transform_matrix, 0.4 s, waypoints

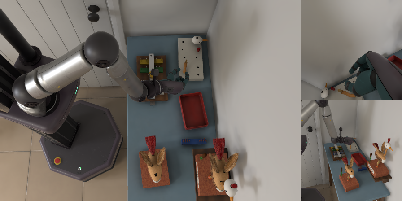R 535 327 1016, 12 90 -43, 98 -17 -7, 10, tips 15 29 124, 15 65 125, 7 43 74, -10 40 66, -21 39 60. Base. Camera 569 -197 2178, -10 29 -95, 95 32 0
matrix: 0.138 0.983 0.121 0.535 0.410 -0.168 0.897 0.327 0.902 -0.074 -0.426 1.016; gripper: 0.010; thumb: 0.015 0.029 0.124; index: 0.015 0.065 0.125; middle: 0.007 0.043 0.074; ring: -0.010 0.040 0.066; little: -0.021 0.039 0.060
base: 0.000 0.000 0.000

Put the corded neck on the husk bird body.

matrix: -0.154 0.952 -0.263 0.541 0.488 0.305 0.818 0.404 0.859 -0.003 -0.511 0.958; gripper: 0.011; index: 0.015 0.066 0.125
